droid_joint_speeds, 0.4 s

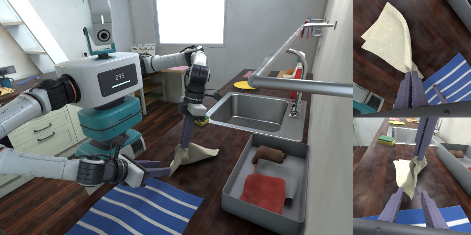R joints 83 70 -104 109 -36 37 101, 444 -139 974, 17 85 -51, 98 -20 0, 43. L joints 101 11 -97 74 -65 82 -65, 471 -30 1020, -14 -20 -97, 80 -60 1, 4. Torso joints 396. Base. Camera 823 -566 1444, -52 73 -44, 83 55 -6

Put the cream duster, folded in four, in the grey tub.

[-0.09, -0.26, 0.03, -0.18, 0.05, 0.01, -0.09, 0.66, 0.00, 0.00, 0.00, 0.00, 0.00, 0.00, 0.00, 0.98, 0.000, 0.000, 0.000, 0.000]
